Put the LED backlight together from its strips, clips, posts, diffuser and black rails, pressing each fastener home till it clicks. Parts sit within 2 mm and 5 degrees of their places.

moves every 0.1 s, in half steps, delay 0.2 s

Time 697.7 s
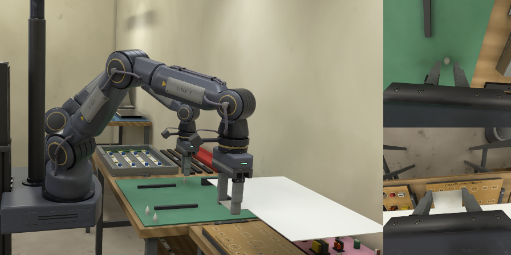C509 R525583490500600500465500594059e460510533 L499609657500600500466500594026e437511687

L498528500
L498516500
L498504501
hold
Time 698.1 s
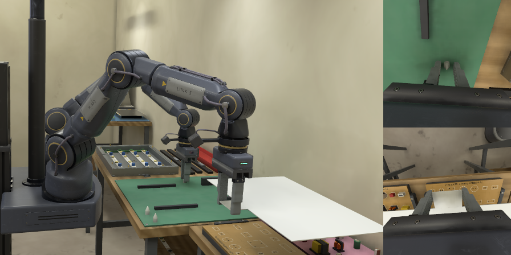C509 R525583490500600500465500594059e460510533 L500615657500600500466500594026e440514687

L498498501500500500474
hold
hold
hold
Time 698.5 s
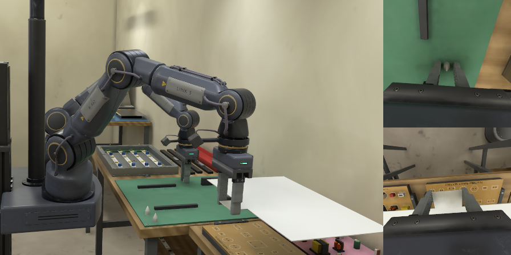C509 R525583490500600500465500594059e460510533 L500616658500600500466500594026e440515687

hold
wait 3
L498492501
L498482501
L498468500
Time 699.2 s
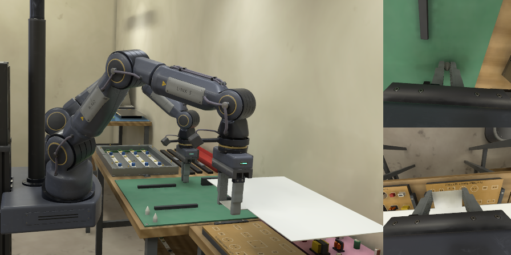C509 R525583490500600500465500594059e460510533 L500616657500600500466500594012e440515687

L498456501
L488440509
L475434521
L452454538
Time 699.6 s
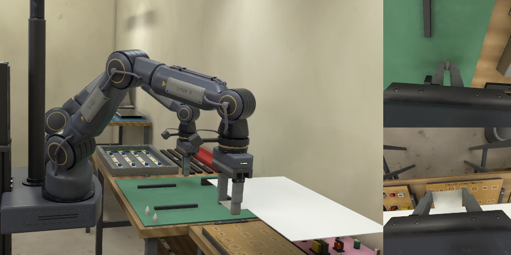C509 R525583490500600500465500594059e460510533 L500610657500600500466500594012e438512687

L431478556
L424498562
L421504564
L421506564
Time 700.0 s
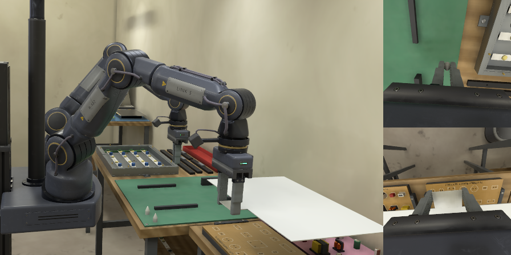C509 R525583490500600500465500594059e460510533 L488600667501600500466500594012e426504692

L423506564
L421506566
L424506562
L429506555
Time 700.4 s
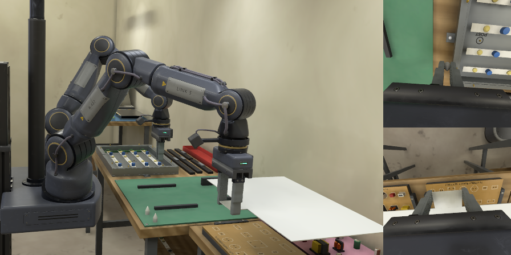C509 R525583490500600500465500594059e461510533 L472602681501600500466500594012e412498699

L439504549
L457502535
L475502521
L488500509
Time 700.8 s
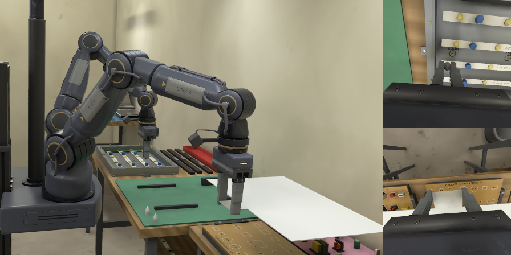C509 R525583490500600500465500594059e461510533 L458603692501600500466500594012e398495702

hold
hold
L498500501
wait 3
L498500501
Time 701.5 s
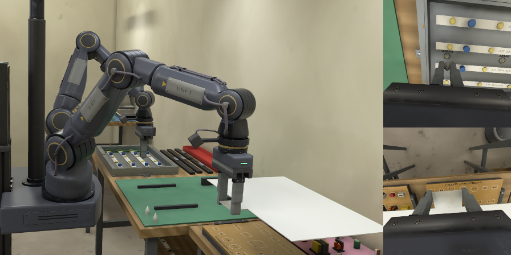C509 R525583490500600500465500594059e461510533 L456603694500600500466500594012e396494702

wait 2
L498512501
L498526501
L498538501
L498544501
L498536500
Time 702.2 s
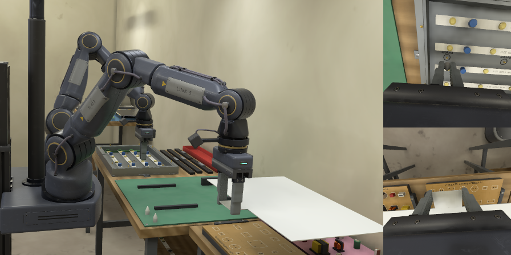C509 R525583490500600500465500594059e461510533 L456605694500600500466500594012e398495703

L498524501e518510510
L498514501e512508511
L498512501e509506506
L498508501
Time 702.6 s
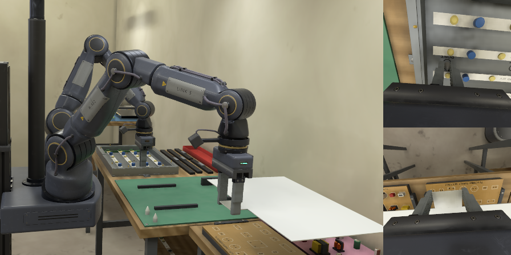C509 R525583490500600500465500594059e461510533 L456614694500600500466500594012e403498705

hold
hold
L498502501500500500510
L498502501500500500508
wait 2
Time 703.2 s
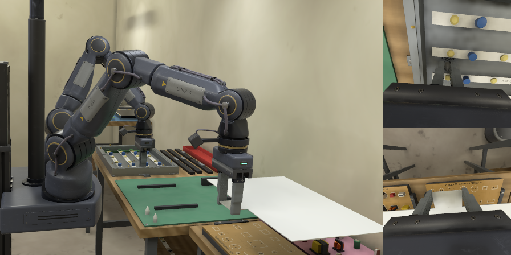C509 R525583490500600500465500594059e461510533 L456615694500600500466500594012e404498705

hold
hold
L498494501
L497486503
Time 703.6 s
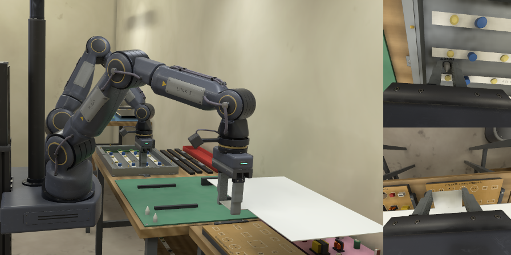C509 R525583490500600500465500594059e461510533 L456616694500600500466500594020e404499705

L497476503
L497468505
L497472505
L497482503
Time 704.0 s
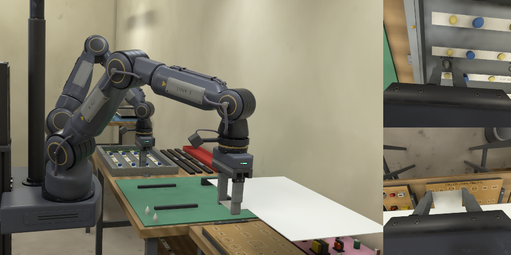C509 R525583490500600500465500594059e461510533 L456613694500600500466500594020e402498705

hold
L498498501
L498500501500500500481
hold
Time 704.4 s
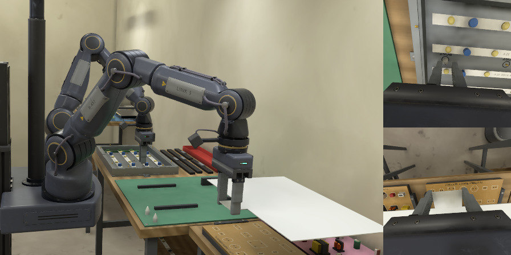C509 R525583490500600500465500594059e461510533 L455609695500600500466500594020e399496704

hold
hold
hold
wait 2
L498504501
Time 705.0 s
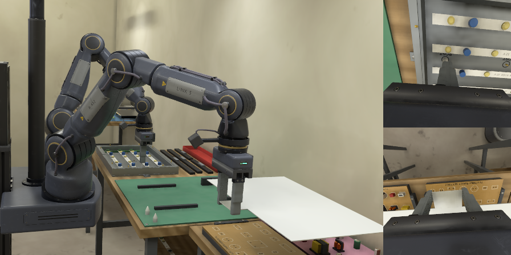C509 R525583490500600500465500594059e461510533 L455609695500600500466500594000e399496704

L498510501
hold
hold
hold
L498506501
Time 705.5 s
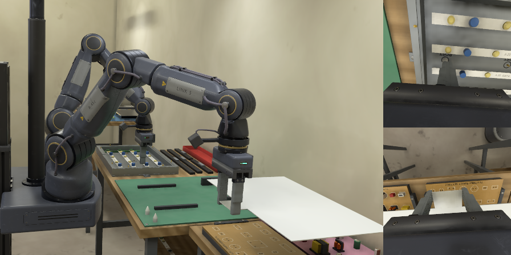C509 R525583490500600500465500594059e461510533 L455610695500600500466500594000e400497704

L498510501
L496514501
L496518501
L494522501
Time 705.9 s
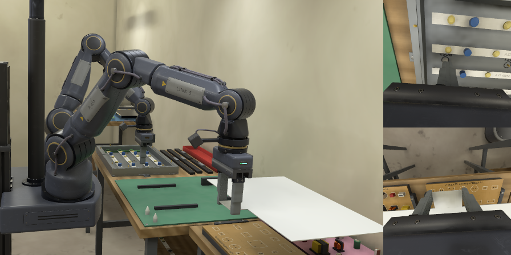C509 R525583490500600500465500594059e461510533 L456610695500600500466500594000e400497704

L496524501
hold
hold
L496504501
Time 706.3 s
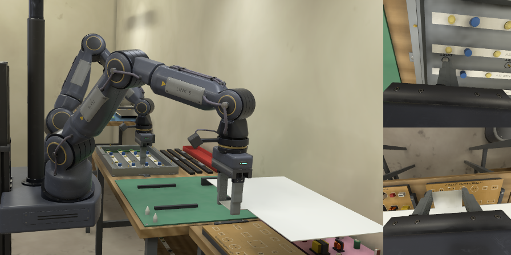C509 R525583490500600500465500594059e461510533 L456611695501600500466500594000e400497705

L496482499
L500452482
L502432457500500500526
L506452430
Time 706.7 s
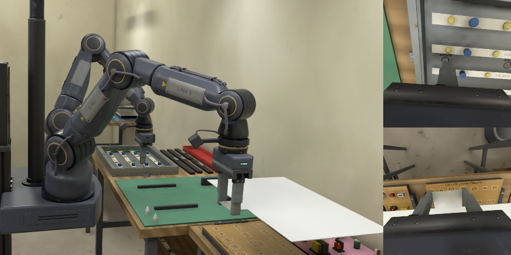C509 R525583490500600500465500594059e461510533 L455610695500600500466500594000e399497704

L511482408
L514500398
L513502394
L512502396
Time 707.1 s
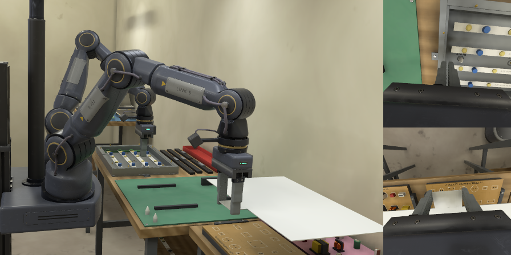C509 R525583490500600500465500594059e461510533 L457600680500600500466500594010e398494699

L512502396
L513504394
L513502394
L512502398e554514453
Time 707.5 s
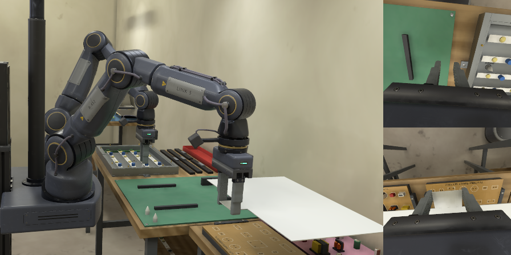C509 R525583490500600500465500594059e461510533 L461600657500600500466499594026e409494692

L512502396e554516447
L514502398e549516440
L514502396e546518435
L512502396e543522432
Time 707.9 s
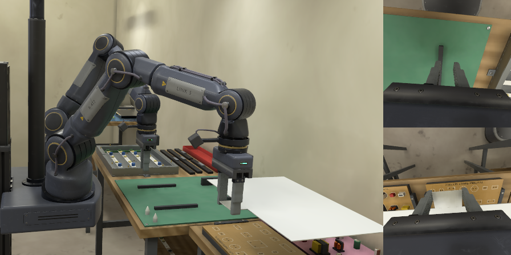C509 R525583490500600500465500594059e460510533 L464601634499600500466499594026e421497681

L512502398e537524431
L512502396e536526426
L513502394e533530421
L512502396e527534420
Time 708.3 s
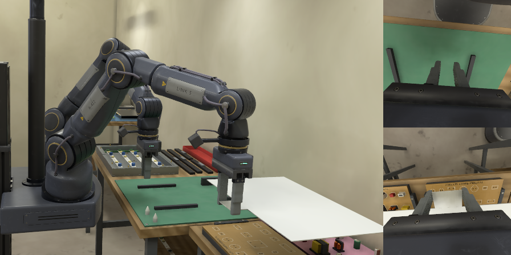C509 R525583490500600500465500594059e460510533 L467602612499600500466499594026e430501667

L514504398e523538421
L514502396e519542418
L512504398e517546418
L510514414e513546427
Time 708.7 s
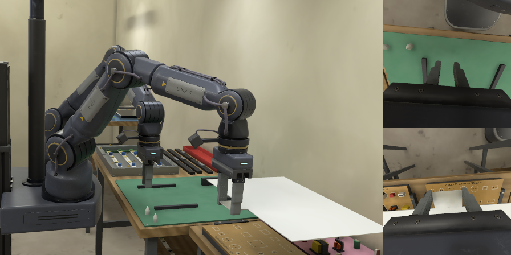C509 R525583490500600500465500594059e460510533 L470603589499600500466499594026e436508650

L508522432e510546439
L503526462e509534463
L499524487
L499514498
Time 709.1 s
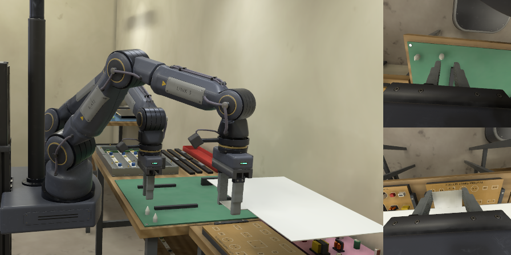C509 R525583490500600500465500594059e460509533 L473606569499600501466499594026e438518634

hold
L498500501
hold
L500500502
